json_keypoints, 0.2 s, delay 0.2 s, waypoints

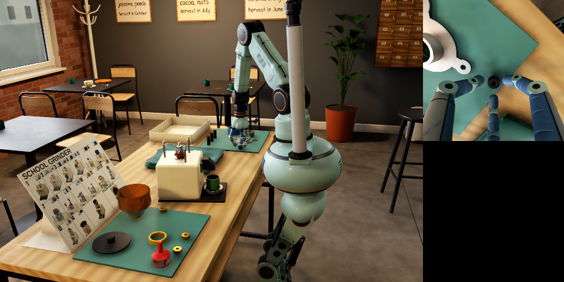R 279 -294 41, 1 -1 -100, -7 100 -1, 38, tips 0 -27 147, 23 13 146, -23 14 147. Base. Camera -187 1616 738, 29 -90 -33, -95 -30 -3
{"arm": {"points": [278.3, -293.2, 160.6, 281.1, -322.6, 40.7, 277.1, -265.2, 40.4], "thumb": [0.0, -26.9, 146.5], "index": [23.2, 13.0, 146.2], "middle": [-23.1, 13.5, 146.6]}, "base": [0.0, 0.0, 0.000]}

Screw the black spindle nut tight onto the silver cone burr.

{"arm": {"points": [278.1, -292.5, 146.3, 281.0, -322.2, 26.6, 277.0, -264.5, 26.1], "thumb": [0.0, -27.1, 146.6], "index": [23.4, 13.2, 146.2], "middle": [-23.0, 13.8, 146.3]}}
